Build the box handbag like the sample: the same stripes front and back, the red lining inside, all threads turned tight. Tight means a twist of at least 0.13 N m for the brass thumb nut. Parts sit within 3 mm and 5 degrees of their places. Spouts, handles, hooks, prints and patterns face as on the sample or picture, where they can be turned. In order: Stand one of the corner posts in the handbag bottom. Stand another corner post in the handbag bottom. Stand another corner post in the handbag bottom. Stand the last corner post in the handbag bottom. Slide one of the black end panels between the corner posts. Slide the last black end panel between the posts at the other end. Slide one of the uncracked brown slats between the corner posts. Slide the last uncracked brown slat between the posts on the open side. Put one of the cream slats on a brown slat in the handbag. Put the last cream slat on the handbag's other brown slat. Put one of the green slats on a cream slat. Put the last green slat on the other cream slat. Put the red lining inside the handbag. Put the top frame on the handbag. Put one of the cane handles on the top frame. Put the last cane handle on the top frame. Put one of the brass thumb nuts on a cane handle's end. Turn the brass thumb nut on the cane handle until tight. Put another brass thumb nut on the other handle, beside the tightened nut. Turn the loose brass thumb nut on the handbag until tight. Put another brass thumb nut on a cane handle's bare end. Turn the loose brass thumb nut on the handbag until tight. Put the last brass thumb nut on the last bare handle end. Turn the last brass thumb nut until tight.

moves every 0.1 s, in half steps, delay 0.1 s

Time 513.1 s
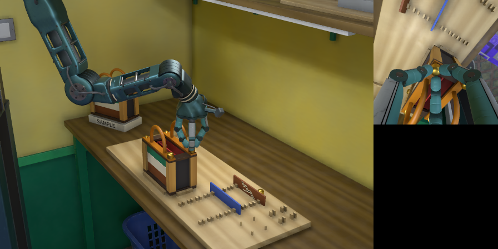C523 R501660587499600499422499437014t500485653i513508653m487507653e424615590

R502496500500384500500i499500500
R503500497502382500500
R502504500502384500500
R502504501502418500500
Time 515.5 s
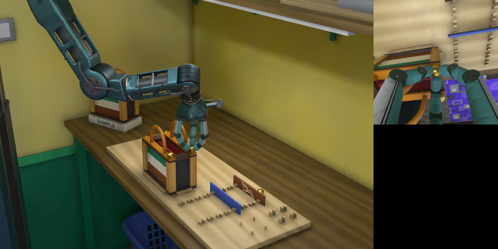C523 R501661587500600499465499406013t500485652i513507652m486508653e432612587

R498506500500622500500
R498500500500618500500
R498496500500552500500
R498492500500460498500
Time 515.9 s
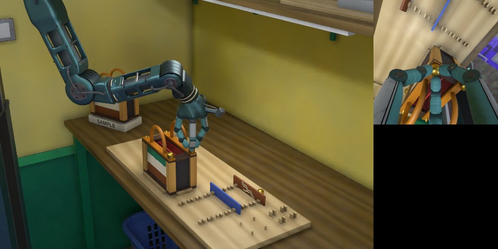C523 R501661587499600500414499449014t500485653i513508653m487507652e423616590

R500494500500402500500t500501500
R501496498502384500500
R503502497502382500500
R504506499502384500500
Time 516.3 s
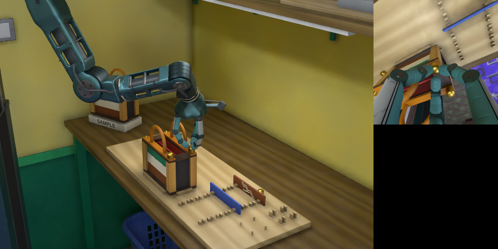C523 R501661587500600499475499403013t500485653i513507653m487507652e433611586

R502510501500450500500
R499512502500544500500
R496512501498602500500t500499500
R496510499500620500500
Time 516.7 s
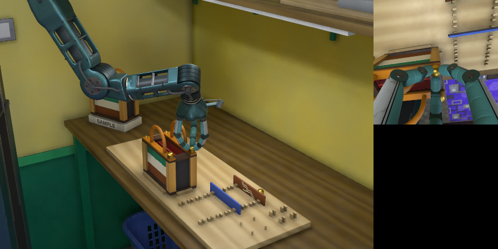C523 R501661587500600499466499406013t500486652i513508653m487508652e432612587

R498506500500622500500
R498500500500618500500m500500501
R498496500500552498500
R498494500500458498500
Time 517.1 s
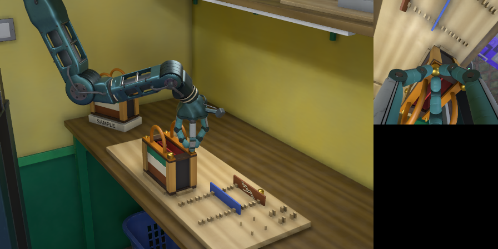C523 R501661587499600500414499449014t500485652i513508653m487507653e423616590

R500494500500402500500
R502496500502384500500
R504500499502382500500
R502506500500384500500
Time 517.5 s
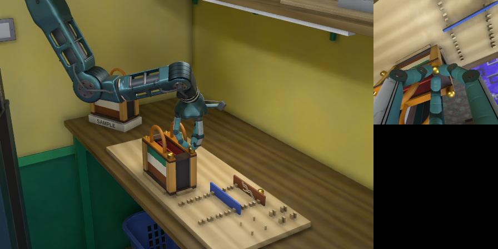C523 R501661587500600500476499403013t500485653i513507653m487507653e433611586

R500510500500452500500
R500512502500546500500
R498510500500602500500
R496508501500618500500
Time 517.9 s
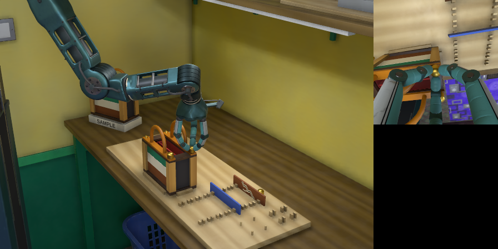C523 R501662587500600499466499406014t500485652i513507652m487508653e432612587

R498506500500622500500t500501500m501499499
R500500500500618500500
R500496500500552498500
R498492500500458498500
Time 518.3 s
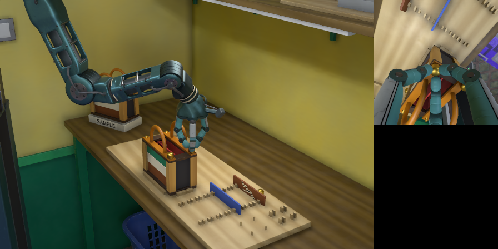C523 R501661587499600500414499449014t500485653i513508653m487507652e423616590

R498492500500402500500
R501496498500384500500
R503502497502382500500
R502506500502386500500
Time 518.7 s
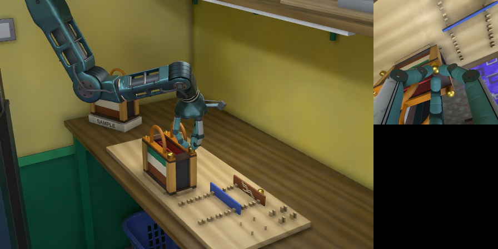C523 R501661587500600499476499403012t500486652i513507653m488507652e433611586

R500510502500452500500
R500512502500544500500t500499500
R498512500500602500500
R496510499500620500500m500500501
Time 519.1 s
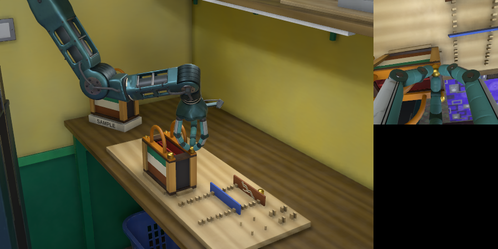C523 R501662587500600499465500406013t500486652i513507653m487507652e432612587

R498506500500622500500
R500502500500618500500
R500496500500552500500t500500501
R498492500500458498500
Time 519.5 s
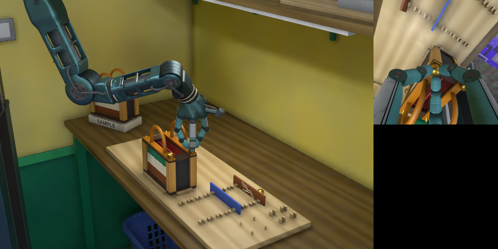C523 R501661587499600500414499449014t500485652i513508653m487507653e423616590

R500494500500400500500
R502496500500384500500
R504502499502384500500
R502506500502386500500
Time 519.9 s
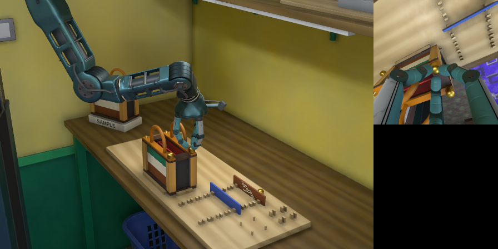C523 R501661587499600499475499403013t500485653i513507653m487508653e433611586

R500510502502450500500
R500512502500544500500t500501499m500500499
R498510499498602500500
R496508499500620500500m501499499
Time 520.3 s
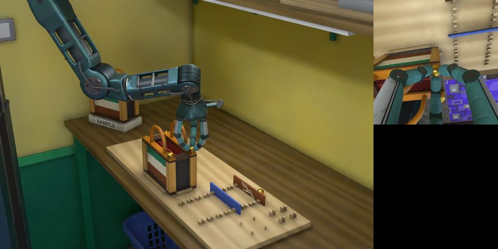C523 R501662587500600499466499406014t500485653i513507652m486508652e432612587

R498506500500622500500
R498500500500618500500
R498494500500552498500m501499500
R498492500500458498500
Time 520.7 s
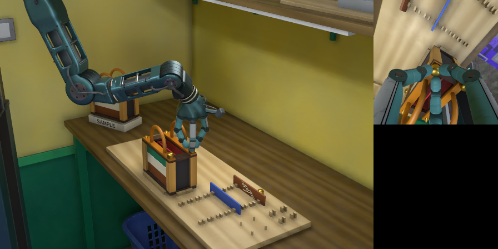C523 R501661587499600500414499449014t500485653i513508653m487507652e423616590

R500492500500400500500
R502496500500384500500
R502500500502384500500
R502504500502384500500m499500500
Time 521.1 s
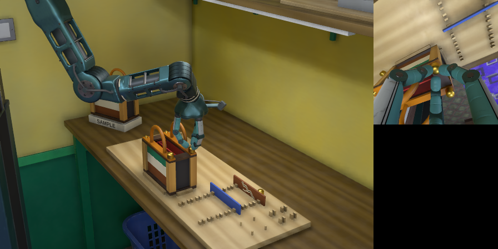C523 R501661587500600499475499403012t500486652i513507653m488507652e433611586

R502504500502416500500
R500500502500464502500
hold
R498500500500500500500
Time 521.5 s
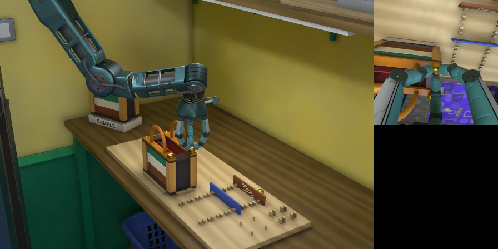C523 R501661587499600500513500401013t500486652i513507653m487507652e439607585

hold
R500502500500502500500
R502506500500536500500
R502512500500582500500
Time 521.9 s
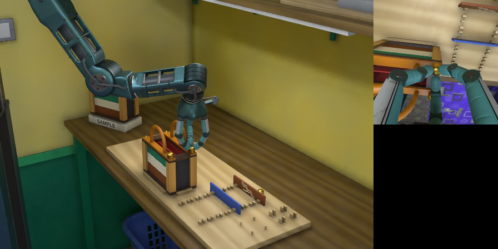C523 R501661587500600500503500400013t500486652i513507653m487507652e438608585

R498512499500610498500
R498510499498618499500t500500501
R498506500500618500500m501500501
R498500500500616500500
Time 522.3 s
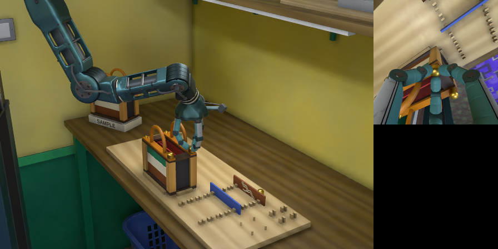C523 R501662587500600500429500430013t500485653i513507652m487508652e425615589

R498496500500550500500
R498494500500458500500
R500494498500400500500t500500499
R502496500500382500500
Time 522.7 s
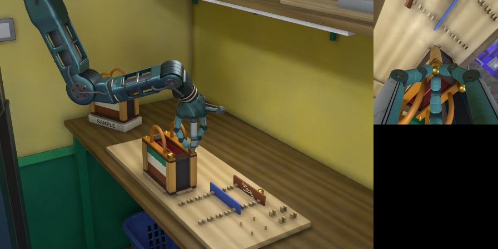C523 R501661587499600499437499423013t500485653i513508653m487507653e427614588

R502502500500382500500
R502506500502384500500
R502510501502450500500
R500512502500546500500
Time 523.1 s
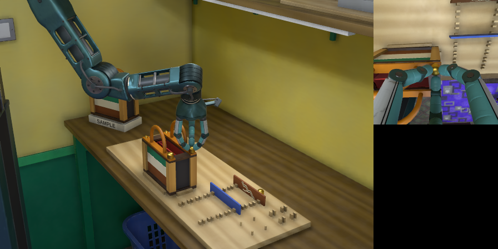C523 R501661587500600500500500400013t500485652i513507653m487508653e437609585

R498510500500602500500m500500499
R498510500500618500500
R498506500500622500500
R498500500500618500500t500501501m501500500
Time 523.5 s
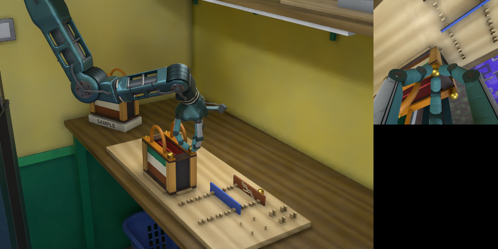C523 R501662587500600499429499430014t500485652i513508653m487508652e426615589

R500496500500552500500
R498492500500460500500
R500494500500402500500
R502496500501384498500t500501499
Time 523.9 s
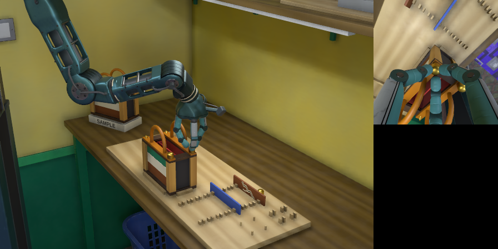C523 R501661587499600499437499423013t500485653i513508653m488507652e427614588

R502502500502382500500
R502506500500384500500
R502510500500450500500
R500512500500544500500
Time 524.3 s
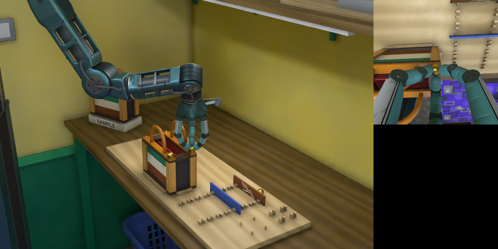C523 R501661587500600500500500400012t500486652i513507653m487507652e437609585

R498512499500602500500t500499500
R498510499500620500500
R498506500500622500500
R498500500500618500500
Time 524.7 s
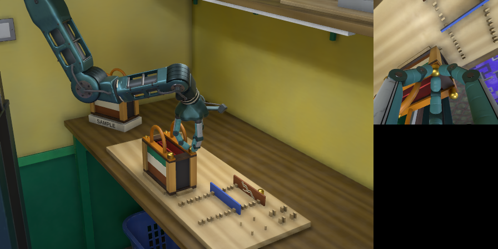C523 R501662587499600500429499430013t500485652i513507653m487507652e426615589

R498496500500552498500m500500501
R500494502500458498500
R500494500500402500500
R501494498502384500500
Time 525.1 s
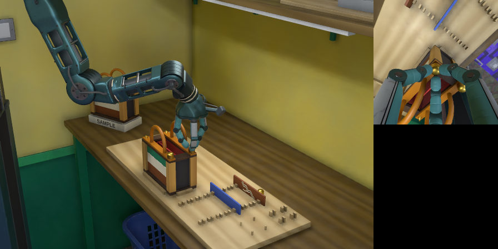C523 R501661587499600499437499422014t500485652i513508653m487507653e427614588

R503500497502382500500
R502506501500386500500
R500510502500452500500
R500512502500544500500
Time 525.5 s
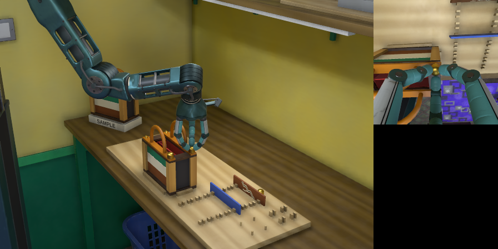C523 R501662587500600500500500400013t500485652i513507653m487508653e437609585

R498512500500602500500m500500499
R498508499500618500500
R498506500500622500500t500501501
R500500500500620500500m501500500
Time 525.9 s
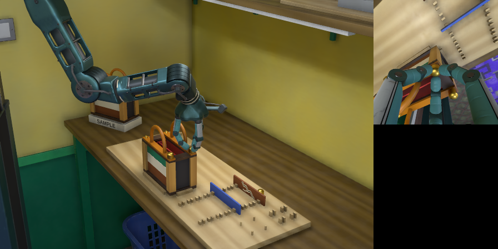C523 R501662587499600500429499429014t500484652i513508653m487508652e426615589

R500496500500552498500
R498492500500458498500
R498492500500402500500t500501499
R502496500500384500500
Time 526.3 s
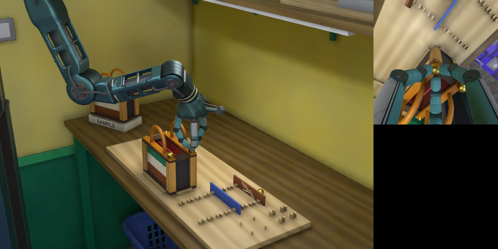C523 R501661588499600499437499422013t500485653i513508653m487507652e427614588

R503502497502382500500
R502508500502386500500
R500510502502452500500t500499500
R500512500500544500500
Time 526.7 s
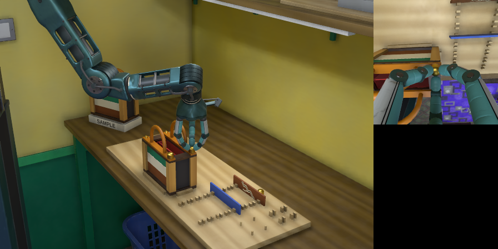C523 R501661587500600500500500400012t500486652i513507653m487507652e437609585

R498512499498602500500
R498510500498620500500t500499501
R498506500500622500500
R498502500500618500500
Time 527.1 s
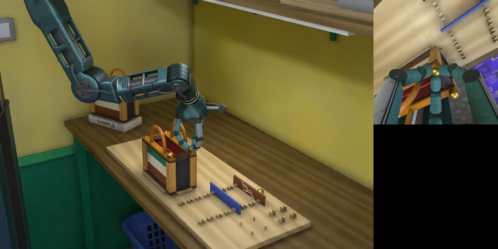C523 R501662587499600500429499430013t500485652i513508653m487507652e426615589

R500496500500552498500
R500494500500458498500
R500494500500402500500
R502496500502384500500
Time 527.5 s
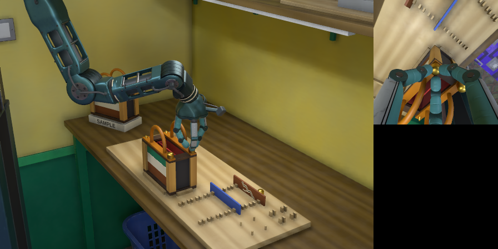C523 R501661587499600499437499422013t500485653i513508653m488507652e427614588

R502502500502382500500
R502506500502386500500
R500508500500452500500
R500512500500544500500
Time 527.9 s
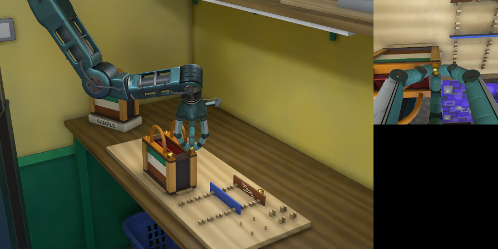C523 R501662587500600500500500400013t500485653i513507653m487507652e437609585

R498512500500602500500t500501499
R498508500500620500500
R498506500500622500500
R500500500500618500500
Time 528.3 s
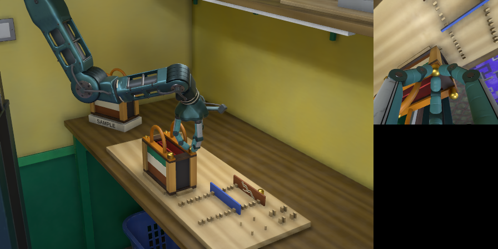C523 R501662587499600500429499430013t500485652i513508653m487507652e426615589

R500496500500550498500
R498492500500458498500
R500492500500402500500t500502500
R502496500500386500500
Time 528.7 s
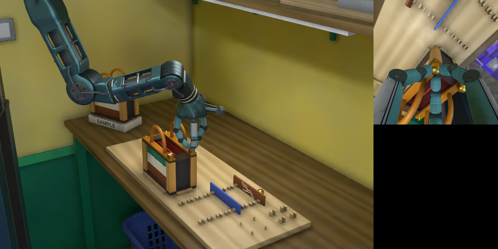C523 R501661587499600500437499422013t500486652i513508653m488507652e427614588

R504500499500382500500t500500501
R502504500502384500500t500499500
R500504502502416500500
R500502502502464500500
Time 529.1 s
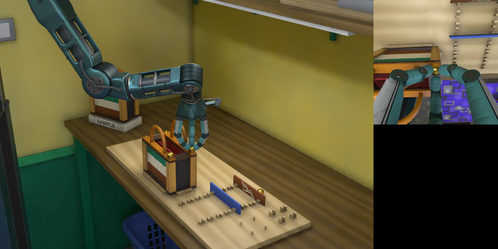C523 R501661587500600500510500400012t500486652i513507653m488507652e439608585

R500500500500492500500
hold
R500500500500502500500
R500506500498536500500
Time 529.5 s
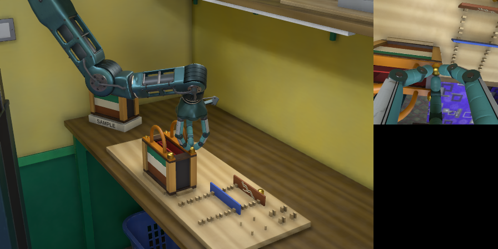C523 R501661587500600500513500401013t500485652i513507653m488507652e439607585

R500512498498582500500
R498512499500610500500
R498510500500618500500
R498506500500620500500m500500501
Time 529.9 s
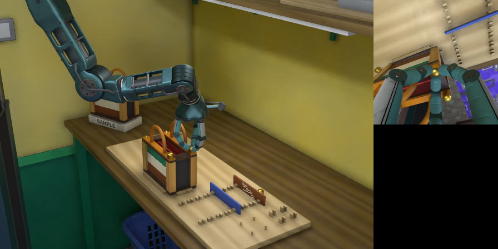C523 R501662587500600499445499416013t500485652i513507653m488507652e429613588

R498500500500616500500
R498496500500550498500
R500494500500458498500t500501500m499500500
R500494500500400500500t500502500
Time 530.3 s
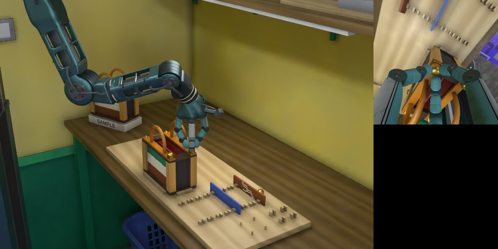C523 R501661587500600499422499437014t500484653i513508653m487507653e424615590

R500496500500384500500
R501500498500382500500t500501500
R502506500500384502500t500499500
R502510501502450501500
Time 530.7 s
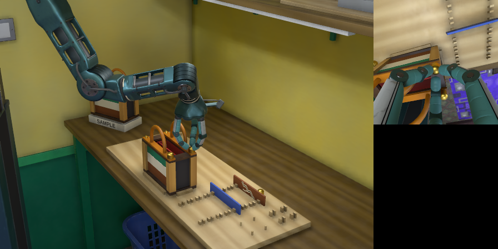C523 R501661587500600499496499400013t500486652i513507653m487508653e436609586

R500512500500544500500
R498512499500602500500
R496510499500620500500m501499500
R498506500500622500500t500499501
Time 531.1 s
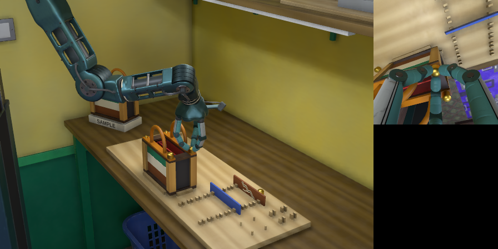C523 R501662587500600500446500416013t500485652i513508653m487507652e429613588

R498500500500618500500
R500496500500552498500
R500494500500458498500
R500494500500402500500
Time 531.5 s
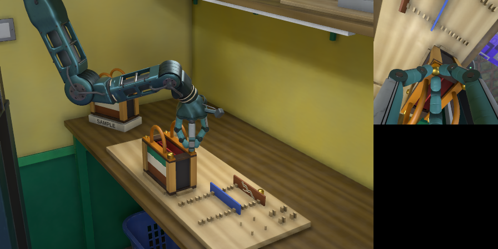C523 R501661587499600500422499437013t500485653i513508653m487507653e424615590

R502496500500386500500
R503502497500382500500t500501500
R502506500502384500500
R500508502502452500500
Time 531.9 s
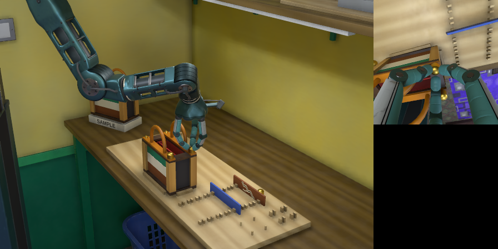C523 R501661587500600499496499400013t500485653i513507653m488507653e437609585

R498512500500544500500
R498512499498602500500
R496510499500620500500
R498506500500622500500t500500499
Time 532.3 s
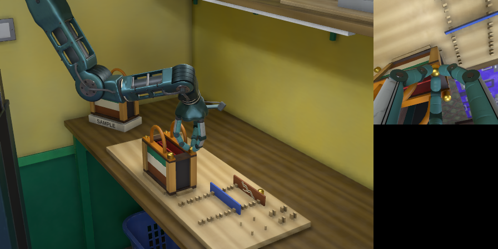C523 R501662587500600499446499416013t500485653i513508653m487507652e428613588

R498500500500618500500
R500496500500552498500t500501499
R500492500500458498500
R500492498500402500500
